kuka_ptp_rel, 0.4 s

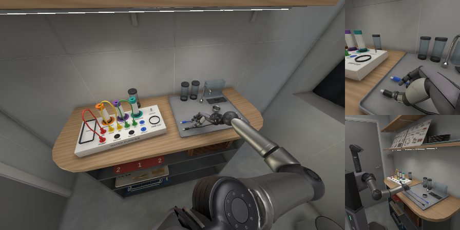R joints 113 128 64 106 -63 -42 8, 355 -447 903, 37 63 -68, 86 -50 0, 9, tips 13 24 104, 13 55 105, 6 36 62, -8 34 55. Torso joints 736. Base. Head -43 45. Camera 109 -58 1412, 52 -48 -70, -68 -74 0

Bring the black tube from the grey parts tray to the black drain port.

PTP_REL {A1 0.06, A2 -0.12, A3 -0.37, A4 -0.29, A5 0.28, A6 0.21, A7 -0.45}
GRIP(9.0)
